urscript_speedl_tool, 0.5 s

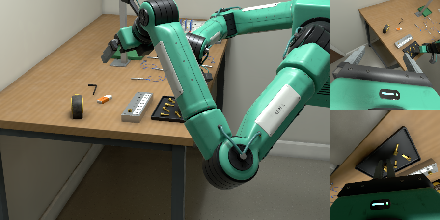R 56 696 1700, -18 97 14, -66 -1 -75, 11. L -99 424 1368, -42 63 65, 82 -5 58, 110. Camera 1534, 0 39 92, 100 -1 0

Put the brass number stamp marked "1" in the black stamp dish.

speedl(in_tool([0.008, -0.005, 0.036, -0.01, -0.01, 0.00]), a=5) # right
rq_move(195) # right
speedl(in_tool([0.000, 0.000, 0.000, 0.00, 0.00, 0.00]), a=5) # left
rq_move(0) # left
